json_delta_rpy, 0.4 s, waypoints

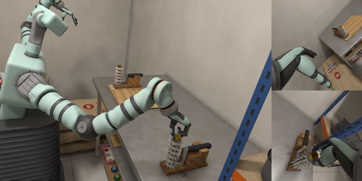R 598 -606 164, 0 0 -100, 86 -51 0, 7, tips 3 25 104, 22 53 105, 5 37 59. L 330 453 374, 0 0 -100, -100 0 0, 81, tips 13 10 103, 18 -89 104, 3 -89 105. Base. Camera 175 -1086 619, 39 82 -43, 92 -38 11

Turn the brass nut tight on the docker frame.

{"right": {"position": {"x": -0.2, "y": 0.0, "z": 0.1}, "rotation": {"roll": -0.1, "pitch": 0.0, "yaw": 0.2}, "grip": 0.00, "thumb": {"thumb_x": 13.3, "thumb_y": 7.4, "thumb_z": -2.7}, "index": {"index_x": -7.9, "index_y": -6.5, "index_z": -3.1}, "middle": {"middle_x": 0.0, "middle_y": 0.0, "middle_z": -1.6}}, "left": {"position": {"x": -0.3, "y": 0.0, "z": 0.1}, "rotation": {"roll": 0.0, "pitch": -0.1, "yaw": 0.0}}, "base": {"forward": 0.0, "left": 0.1, "turn_left": 0.0}}
